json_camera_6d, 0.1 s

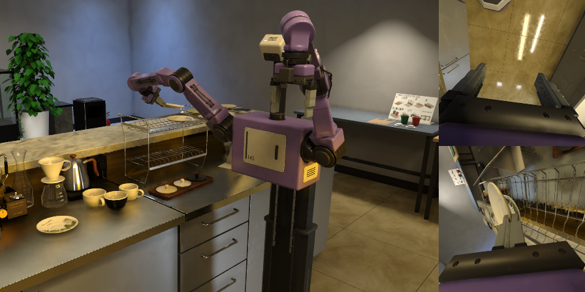R -301 -223 2225, 51 45 73, -43 87 -24, 3. L 192 -95 1120, -3 97 26, 75 19 -64, 94. Base. Camera 773, 3 -97 -26
{"right": {"position": [-0.301, -0.223, 2.225], "rotation": [0.741, 0.192, -0.644, -0.432, 0.870, -0.238], "gripper": 0.003}, "left": {"position": [0.192, -0.095, 1.120], "rotation": [0.666, -0.175, 0.725, 0.746, 0.192, -0.638], "gripper": 0.094}, "base": [0.000, 0.000, 0.000]}

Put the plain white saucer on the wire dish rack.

{"right": {"position": [-0.302, -0.209, 2.228], "rotation": [0.741, 0.192, -0.644, -0.431, 0.871, -0.235], "gripper": 0.000}, "left": {"position": [0.192, -0.095, 1.120], "rotation": [0.666, -0.175, 0.725, 0.745, 0.192, -0.639], "gripper": 0.094}, "base": [0.000, 0.000, -0.001]}
